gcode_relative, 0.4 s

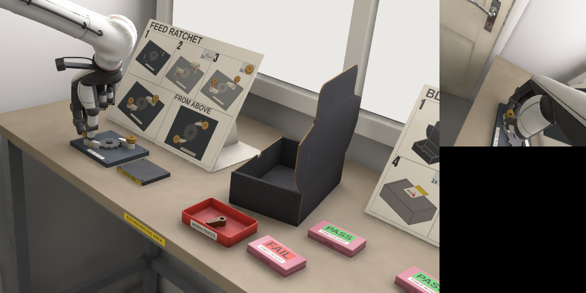R 699 11 51, -1 -1 -100, 32 95 -1, 16, tips 21 47 176, 34 85 178, 8 84 178, -15 61 79, -31 60 72. Camera -79 -1116 625, 68 61 -41, 69 -72 7

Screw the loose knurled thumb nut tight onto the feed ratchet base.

G91 G1 X-0.8 Y0.5 Z0.1 A0.4 B-0.5 C-22.8 S1.3
